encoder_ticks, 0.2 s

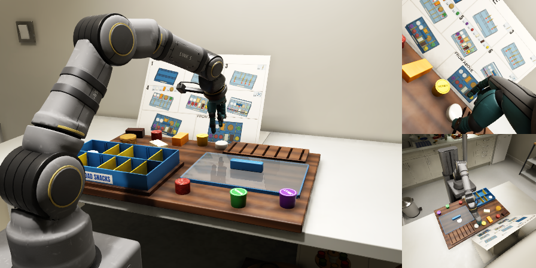R joints 8 32 -8 79 22 35 -27, 620 -99 89, -1 0 -100, 100 0 -1, 32, tips 12 9 105, 12 69 105, 5 36 62. Torso joints 492. Base. Camera -365 -441 406, 88 35 -31, 36 -93 -2
2139,2411,1957,2950,2293,2443,1737,32,12,9,105,12,69,105,5,36,62,492,0,0,2048

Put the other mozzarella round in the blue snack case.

2163,2447,1971,2935,2310,2421,1709,31,13,9,105,13,70,105,5,36,62,492,0,0,2048
